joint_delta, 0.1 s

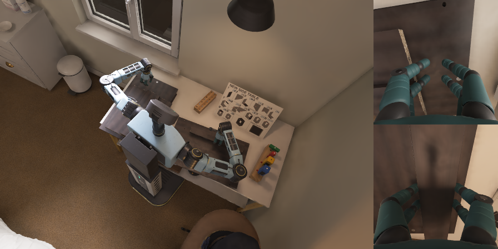R joints 59 70 -71 123 -104 86 -147, 390 -262 821, 0 1 -100, 95 31 0, 59, tips 19 -36 130, 19 40 131, -19 39 131, -19 -36 131. L joints 27 78 -34 100 -103 86 22, 420 450 815, -1 4 -100, 100 8 -1, 21, tips 19 19 131, 19 -19 131, -19 -19 131, -19 20 131. Torso joints 633. Base. Camera -315 -355 2448, 36 19 -91, 62 -78 8

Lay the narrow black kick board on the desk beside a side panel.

R474502484484472467497485t500541483i500440468m500437462r500559465 L500500500500500500500501t500500500i500500500m500500500r500500500 B500500500
